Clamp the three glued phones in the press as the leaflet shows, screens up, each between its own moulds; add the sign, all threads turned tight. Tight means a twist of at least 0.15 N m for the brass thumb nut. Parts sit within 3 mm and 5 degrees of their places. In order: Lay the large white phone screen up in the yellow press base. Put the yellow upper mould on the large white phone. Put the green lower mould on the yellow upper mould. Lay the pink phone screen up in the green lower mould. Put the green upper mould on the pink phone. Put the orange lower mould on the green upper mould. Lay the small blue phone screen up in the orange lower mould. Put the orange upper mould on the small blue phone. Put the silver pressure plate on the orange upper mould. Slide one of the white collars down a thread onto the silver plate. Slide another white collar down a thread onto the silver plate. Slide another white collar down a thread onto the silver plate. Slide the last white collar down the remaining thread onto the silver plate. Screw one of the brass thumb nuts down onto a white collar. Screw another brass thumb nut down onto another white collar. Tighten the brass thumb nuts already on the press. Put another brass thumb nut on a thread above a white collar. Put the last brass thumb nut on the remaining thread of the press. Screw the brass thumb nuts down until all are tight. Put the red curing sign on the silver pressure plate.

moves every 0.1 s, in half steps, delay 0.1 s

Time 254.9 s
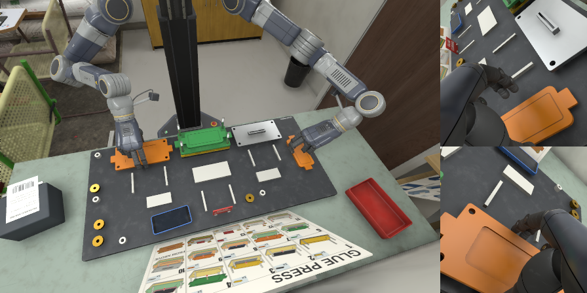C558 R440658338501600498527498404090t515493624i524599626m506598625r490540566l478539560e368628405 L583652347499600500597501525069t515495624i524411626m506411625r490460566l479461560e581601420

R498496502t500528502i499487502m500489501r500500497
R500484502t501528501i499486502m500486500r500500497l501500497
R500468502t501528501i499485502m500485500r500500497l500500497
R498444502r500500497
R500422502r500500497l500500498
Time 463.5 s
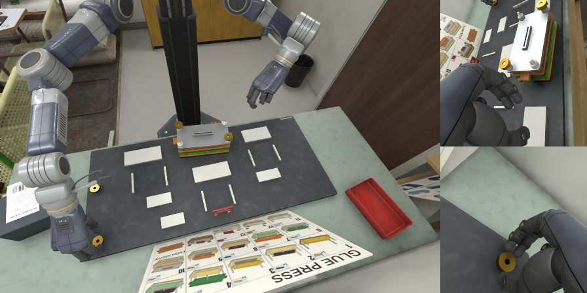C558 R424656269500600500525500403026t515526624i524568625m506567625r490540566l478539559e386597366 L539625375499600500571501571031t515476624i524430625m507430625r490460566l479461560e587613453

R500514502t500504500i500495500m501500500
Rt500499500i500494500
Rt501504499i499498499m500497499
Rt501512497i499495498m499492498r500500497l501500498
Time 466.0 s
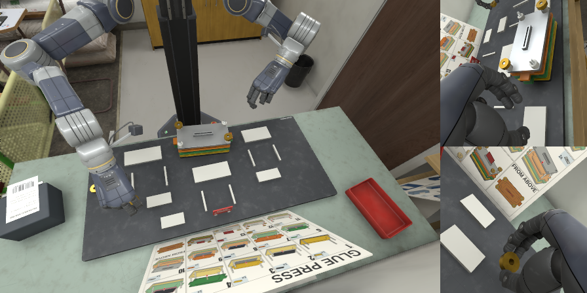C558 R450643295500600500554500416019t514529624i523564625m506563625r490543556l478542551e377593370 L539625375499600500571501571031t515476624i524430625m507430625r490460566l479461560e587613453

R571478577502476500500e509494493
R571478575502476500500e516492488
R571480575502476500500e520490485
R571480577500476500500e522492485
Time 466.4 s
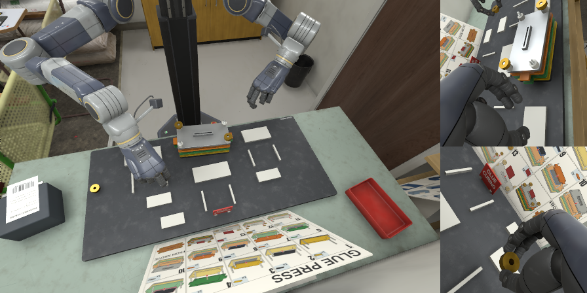C558 R465638311499600500568500427019t514529624i523564625m506563625r490543556l478542551e379591369 L539625375499600500571501571031t515476624i524430625m507430625r490460566l479461560e587613453

R571480577500476498500e530492482
R571482577500474498500e532494481
R571484577502476500500e539492478
R571484577502476500500e545492478
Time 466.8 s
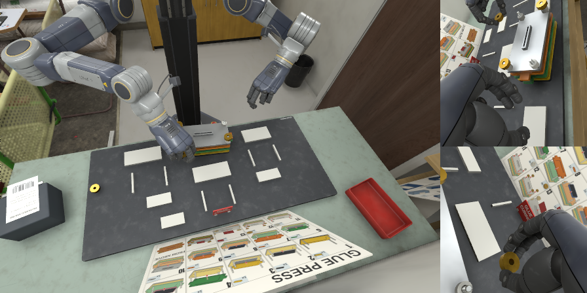C558 R481634328500600499581500442019t514529624i523564625m506563625r490543556l478542551e384589365 L539625375499600500571501571031t515476624i524430625m507430625r490460566l479461560e587613453

R571486577500476500500e551492477
R571488577500476500500e556494478
R569490577500476500500e558494480
R565494572500478500500e558498484
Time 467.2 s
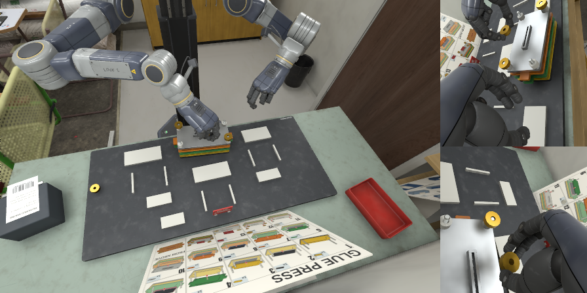C558 R497631345500600500590500457019t514529624i523564625m506563625r490543556l478542551e396587360 L539625375499600500571501571031t515476624i524430625m507430625r490460566l479461560e587613452

R558500565500480500500e557504488
R543506548500484498500e539502492
R527512533502490498500e526506496
R510506515e510506499
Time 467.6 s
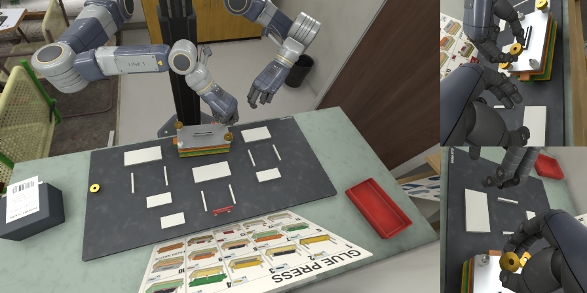C558 R510631359500600500596500472019t514529624i523564625m506563625r490543556l478542551e407587357 L539625376499600500571501571031t515476624i524430625m507430625r490460566l479461560e587613453

R501500504500498500500e504502499
hold
hold
R498498502500500498500
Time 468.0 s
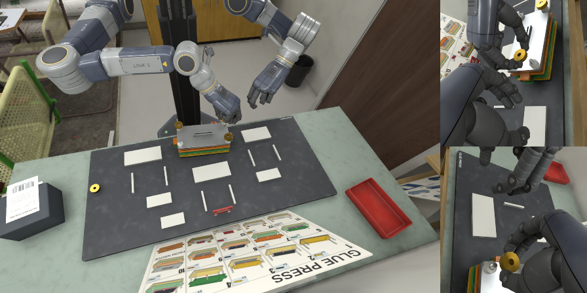C558 R512632361499600500597501474019t514529624i523564625m506563625r490543556l478542551e409587357 L539625375499600500571501571031t515476624i524430625m507430625r490460566l479461560e587613453

hold
R497502506
R496508513
R494512515
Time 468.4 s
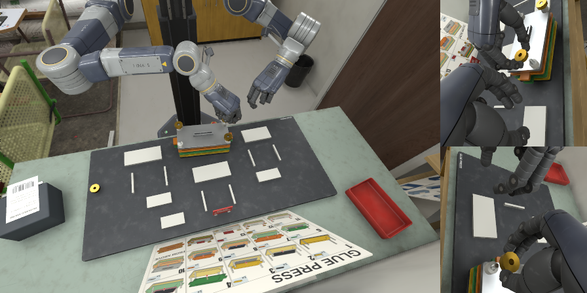C558 R512633362500600500597500474019t514529624i523564625m506563625r490543556l478542551e409587357 L539625375499600500571501571031t515476624i524430625m507430625r490460566l479461560e587613453

R495512511
R497512506t503518494
R497512505
R498508502
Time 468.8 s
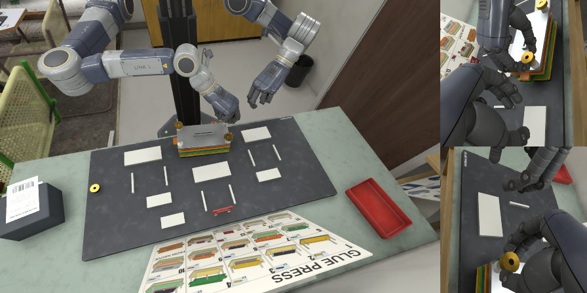C558 R511636363500600500597500474019t515529624i523564625m506563625r490543556l478542551e408589357 L539625375499600500571501571031t515476624i524430625m507430625r490460566l479461560e587613453

hold
R498500502
hold
hold
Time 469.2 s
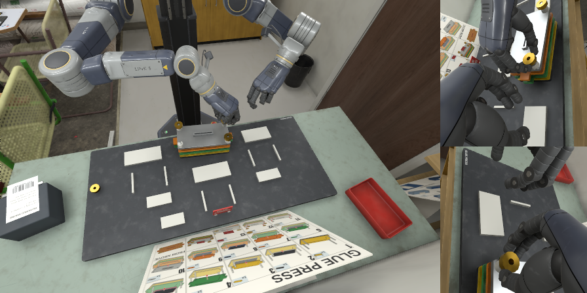C558 R511637363500600500597500474019t515529624i523564625m506563625r490543556l478542551e408590357 L539625375499600500571501571031t515476624i524430625m507430625r490460566l479461560e587613453

hold
hold
R496498503
hold
Rt501518494
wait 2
R498500502
R496502503500506500500
R497502505500540502500e519536503
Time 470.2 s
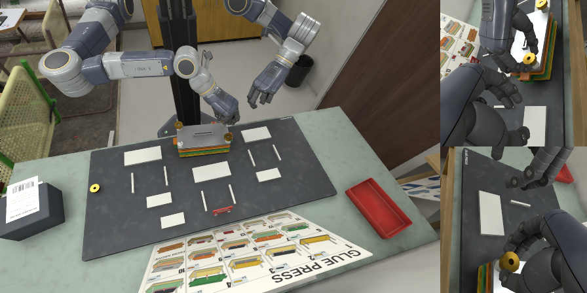C558 R511637363500600500597500474019t515529624i523564625m506563625r490543556l478542551e408590357 L539625375499600500571501571031t515476624i524430625m507430625r490460566l479461560e587613453

R498502502500576502500
R498502502500598500500
R498502502500606500500
R498500502498578500500
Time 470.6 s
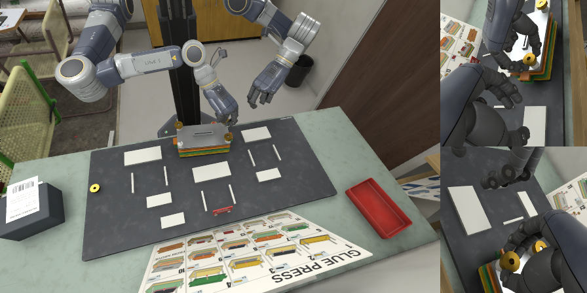C558 R511637363500600500573500432019t514530623i524564625m507564625r490543556l478542551e417595358 L539625375499600500571501571031t515476624i524430625m507430625r490460566l479461560e587613453

R496500503498532500500
hold
hold
hold
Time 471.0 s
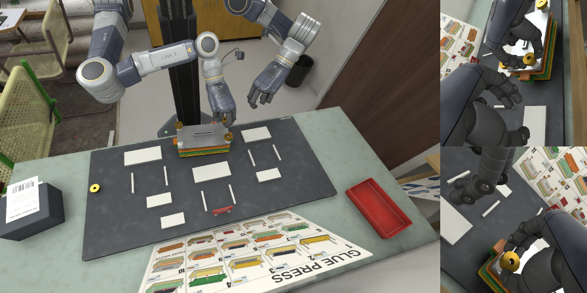C558 R511637363501600500546499411019t514530623i524564625m507564625r490543556l478542551e426596358 L539625375499600500571501571031t515476624i524430625m507430625r490460566l479461560e587613452

R496500503500502502500t502514497i499492498m499492497
Rt501505499i500497499m500497499
Rt500499500i500501500m500501500
Rt500498500i500502500m500502500
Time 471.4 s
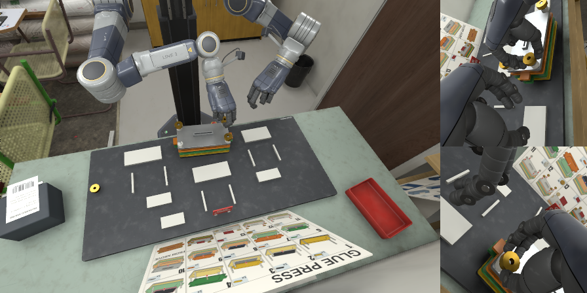C558 R511637363500600500545500411020t514529624i524564625m506564625r490543556l478542551e426596358 L539625375499600500571501571031t515476624i524430625m507430625r490460566l479461560e587613453

Rt500497500i499503500m500503500
R496496501t500496500i499504500m500504500
R489478495500498500500t500495500i500505500m500505500r500498503l500500502
R476460489500494500500t501496500r500498506l501498505
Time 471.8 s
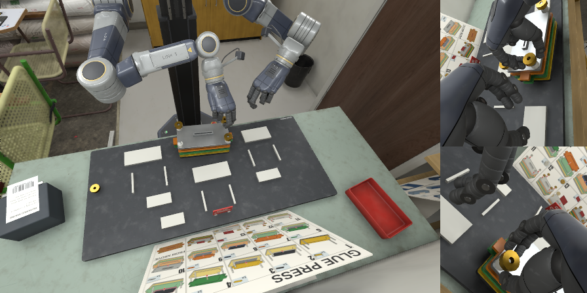C558 R511637364500600500545500411027t514526624i523568625m506568625r490543556l478542551e426596358 L539625375499600500571501571031t515476624i524430625m507430625r490460566l479461560e587613453

R450462475500492500500r500499504l500499503
R421474458500490500500r500501505l501498505e401490500
R408486452500488498500r500500505e387498512
R407494452500488500500l501499504e382508523
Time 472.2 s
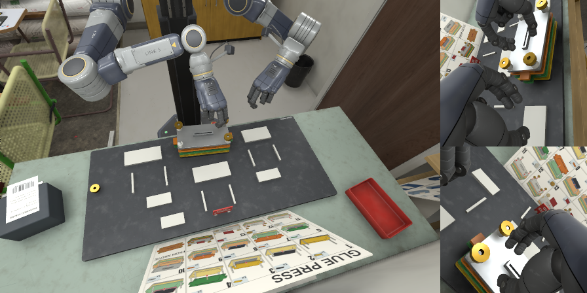C558 R501630358500600500550500413034t515522624i524572625m506571625r490541561l478540555e413593357 L539625376499600500571501571031t515476624i524430625m507430625r490460566l479461560e587613453

R407500452500488500500l500500502e386510534
R408504452500488500500l500500501
R408508450500488500500
R406508451500488500500t500500501
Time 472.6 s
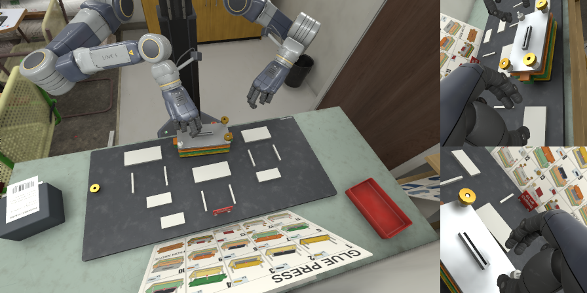C558 R480630346500600500558500418034t515522624i524572625m506572625r490541565l479539559e388596365 L539625375499600500571501571031t515476624i524430625m507430625r490460566l479461560e587613453

R407510452500488500500e419510560
R408512452500488500500e431506558
R408516452500488500500e444514558
R408516452500488500500r500499501e457514552
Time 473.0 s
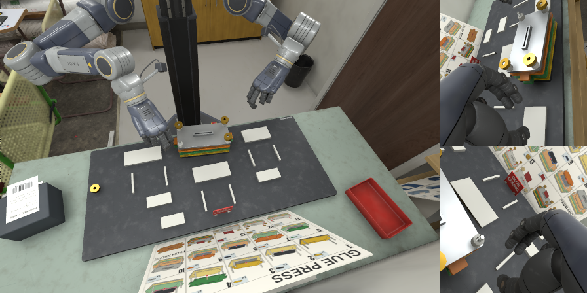C558 R460632335500600500565500424034t515522625i524572625m506572625r490541565l479539559e369599378 L539625375499600500571501571031t515476624i524430625m507430625r490460566l479461560e587613453

R408518452498488500500e464510547
R410520452498488500500
R410522452500488502500
R410524452500488502500
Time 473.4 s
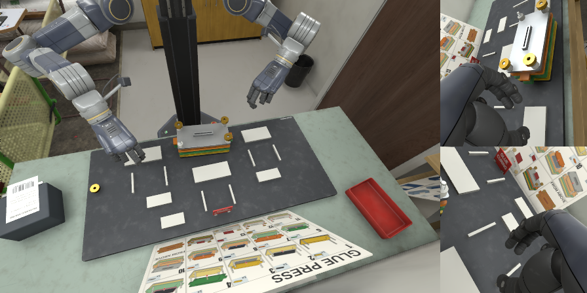C558 R440637324500600500572500431034t515522625i524572625m506572625r490540566l479539559e361602389 L539625375499600500571501571031t515476624i524430625m507430625r490460566l479461560e587613453

R411528454500488500500
R415532455500488500500e499510508
R422536460498490502500e502506502
R431538465498490502500e508512497
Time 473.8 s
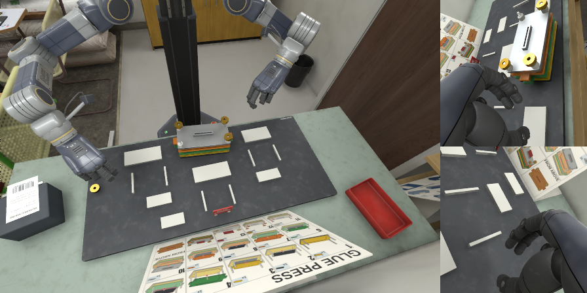C558 R421643313501600501578500437034t515522625i524572625m506572625r490540566l479539559e359605393 L539625375499600500571501571031t515476624i524430625m507430625r490460566l479461560e587613452

R452538476500492500500e509512495
R476532487500494500500
R491518495
hold
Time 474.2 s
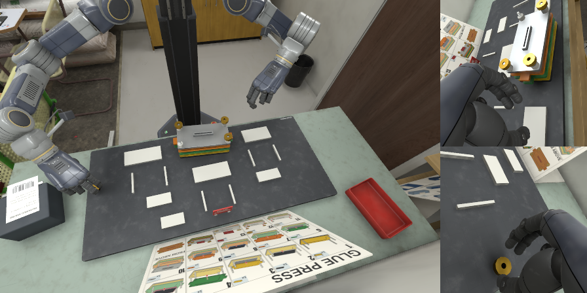C558 R410651307500600501582500442034t515522625i524572625m506572625r490540566l479539559e361607392 L539625375500600500571501571031t515476624i524430625m507430625r490460566l479461560e587613453

hold
hold
hold
hold
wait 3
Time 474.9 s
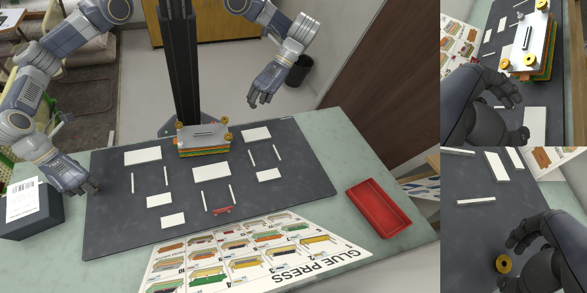C558 R409652307500600500582500442034t515522625i524572625m506572625r490540566l479539559e361608392 L539625375499600500571501571031t515476624i524430625m507430625r490460566l479461560e587613453

R502510500t500506500i500495500m500496500
R502524500
R502528500t500506500i500495500m500496500
R500524500t500505500i500495500m500496500
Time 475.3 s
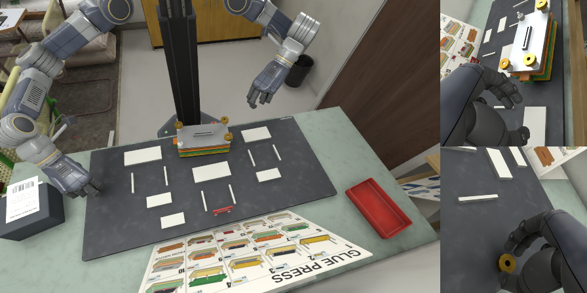C558 R410656306500600501582500442025t515527625i524568625m506568625r490540566l479539559e362609392 L539625375499600500571501571031t515476624i524430625m507430625r490460566l479461560e587613453

R500514500t500502500i500495500m500496500
Rt500500499i500495500m500501500
Rt500509498i499497499m500498499r500500499
Rt501517495i499495498m500494498r500500497l500500497
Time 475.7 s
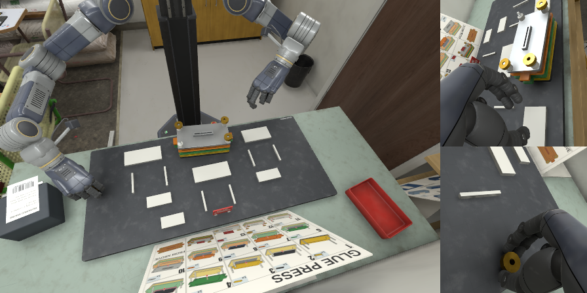C558 R410658306500600500582500442022t515528625i524563626m506567625r490540566l479539559e363611392 L539625375499600500571501571031t515476624i524430625m507430625r490460566l479461560e587613453

Rt501513497i499497499m500495499l501500497
Rt502513496i499495498m499494498r500500497
Rm499493497r500500497l501501498
Rr500500497l500500498
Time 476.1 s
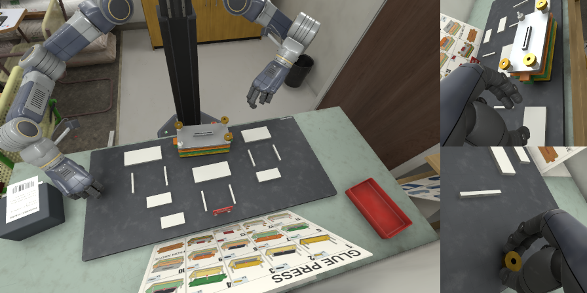C558 R410658306500600500582500442019t515531624i524564625m506567625r490540563l479539556e363611392 L539625375499600500571501571031t515476624i524430625m507430625r490460566l479461560e587613453

Rr500500497l500500498
Rr500500497l500500498
hold
Rt500513497r500501498l500501498
hold
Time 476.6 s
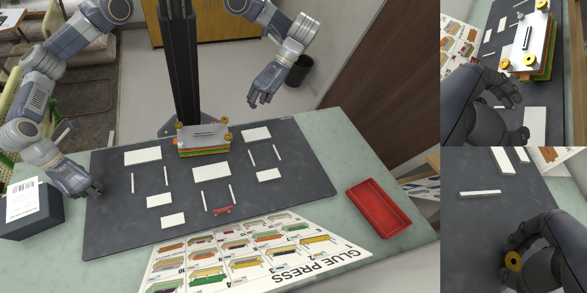C558 R410658306500600500582500442018t516531624i524564625m506566625r490540559l479540553e363611392 L539625375499600500571501571031t515476624i524430625m507430625r490460566l479461560e587613453

R500494502
R500482502t500513496r499501499l500501499
R511470507498498500500
R533462518498494500500e495484495
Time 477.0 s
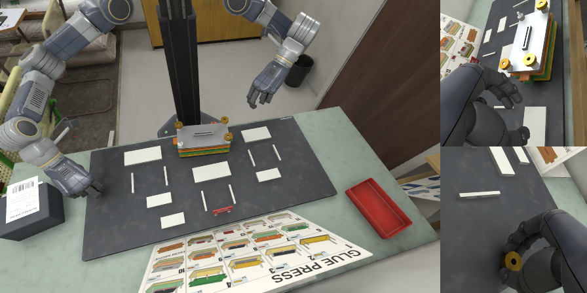C558 R410657306500600500582500442019t515531624i523564625m506566625r490541558l478541552e363610392 L539625375500600500571501571031t515476624i524430625m507430625r490460566l479461560e587613453

R556460528500490500500r500501499e497482490
R574458536500488500500e500482486
R582460539502488500500
R582460539502488500500
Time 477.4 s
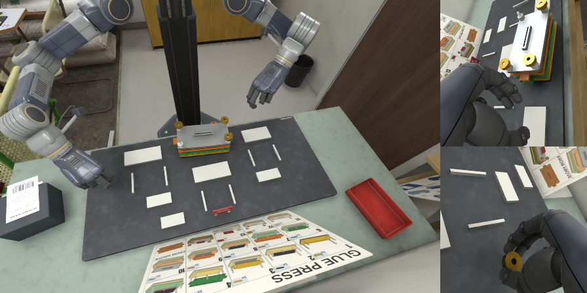C558 R421648311500600500585500448018t515531624i523564625m506566625r490542557l478542551e362607390 L539625375500600500571501571031t515476624i524430625m507430625r490460566l479461560e587613453

R584462539500486500500r500501499
R584464541500486498500e515486474
R585464543500488498500e518480469
R585466543500488500500e523480464
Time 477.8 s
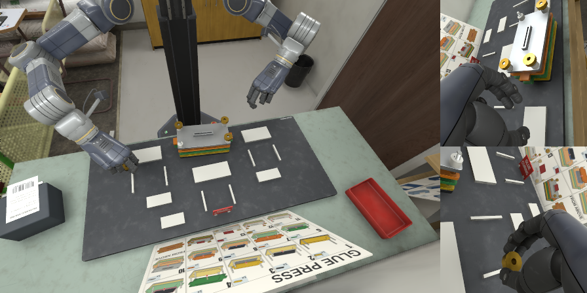C558 R440640320500600500590500457018t515531624i523564625m506566625r490542556l478541551e364604385 L539625375499600500571501571031t515476624i524430625m507430625r490460566l479461560e587613452

R586468540500486500500e531482459
R586470540500486500500e535482459
R584474541500488500500e537484461
R578480538500490498500e539490464
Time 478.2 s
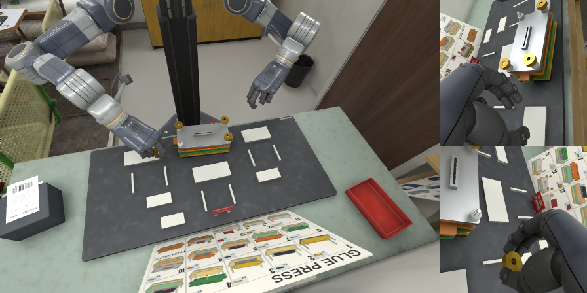C558 R459633329499600500594501466018t515531624i523564625m506566625r490543556l478541551e371599377 L539625375499600500571501571031t515476624i524430625m507430625r490460566l479461560e587613453

R565490533500490498500e534492471
R548502524500492500500
R528508514500494500500
R511506509
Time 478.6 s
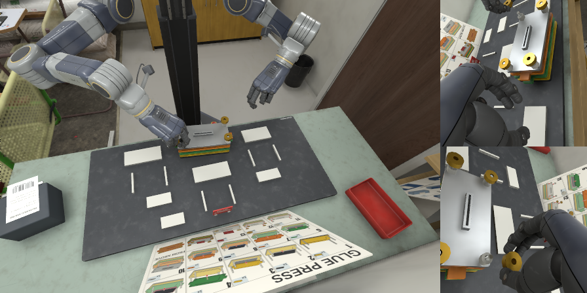C558 R473631336499600500596501473018t515531624i523564625m506566625r490543556l478541551e378597370 L539625375499600500571501571031t515476624i524430625m507430625r490460566l479461560e587613453

R501500504500500498500
hold
hold
hold
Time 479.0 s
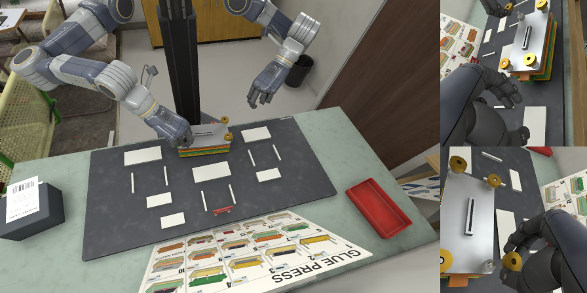C558 R475632336500600500597500474018t515531624i523564625m506566625r490543556l478541551e379598370 L539625375499600500571501571031t515476624i524430625m507430625r490460566l479461560e587613453

hold
R498500500
hold
R498500502
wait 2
R498504512
R495510523
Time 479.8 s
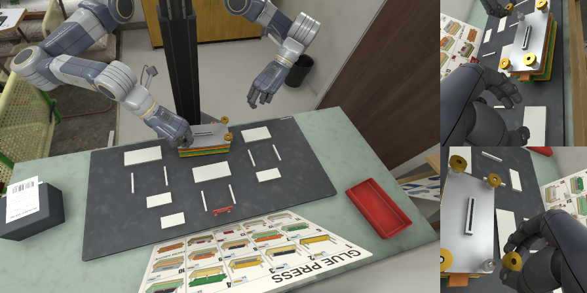C558 R475633337500600500597500474018t515531624i523564625m506566625r490543556l478541551e379598370 L539625375499600500571501571031t515476624i524430625m507430625r490460566l479461560e587613453

R495512523
R496512517
R499512508
R500512502
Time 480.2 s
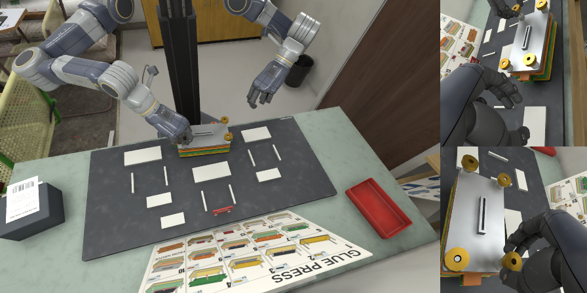C558 R474635341500600500597500474018t515531624i523564625m506566625r490543556l478541551e377600372 L539625375499600500571501571031t515476624i524430625m507430625r490460566l479461560e587613453

hold
hold
R498498502t500513496i499494499m500492497
Rt500512496
hold
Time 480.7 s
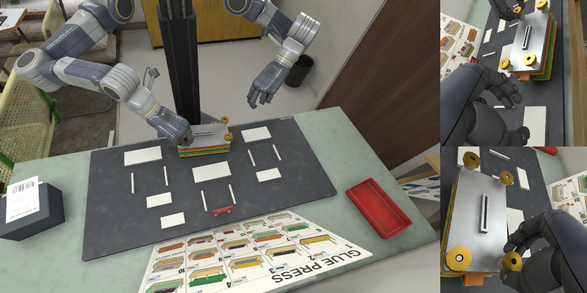C558 R474637341500600500597500474018t514532624i523564625m506567625r490543556l478541551e377601372 L539625375499600500571501571031t515476624i524430625m507430625r490460566l479461560e587613453

R498500502
R498502502500506500500
R498502502500540500500e509536509
R498502502500576502500e530576514
R496502501500596502500t502514496i499494498m500491497e556592512
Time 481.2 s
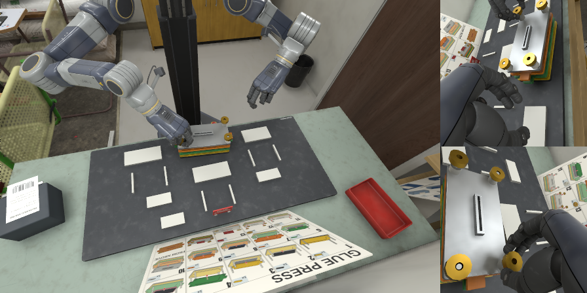C558 R475637341500600500589500455018t513532624i523563625m506567625r490543556l478541551e378604373 L539625376499600500571501571031t515476624i524430625m507430625r490460566l479461560e587613453

R496502501500606500500t502516495i499492497m500489496
R494500501500578500500t502517495i499491497
R494500501498534500500m500488496
hold
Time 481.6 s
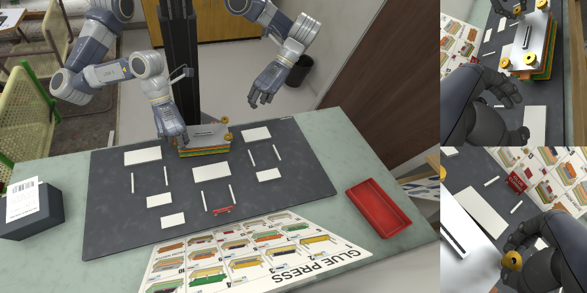C558 R475637341501600500547500412018t514532624i524563625m507567625r490543556l478541551e389617373 L540625375499600500571501571031t515476624i524430625m507430625r490460566l479461560e587613453

R492500501500502502500
hold
Rt502515495i498492497m499489496
Rt501507498i499496499m499495498 L481496495
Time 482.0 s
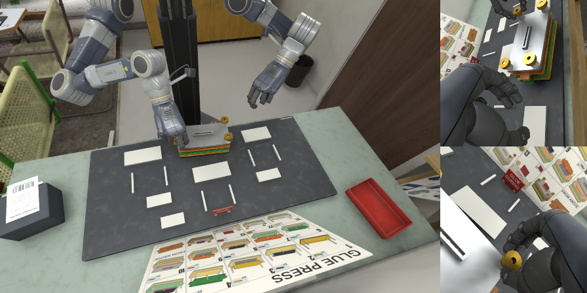C558 R475637341501600500545500411018t514532624i524564625m507567625r490543556l478541551e390617373 L539625375499600500571501571031t515476624i524430625m507430625r490460566l479461560e587613453

Rt500499500i500501500m500501500 L460496485
Rt499498500i500501500m500502500 L436502477
Rt499497500i500502500m500503500 L417512467e491490435
Rt499496500i500503500m500503500 L410520464
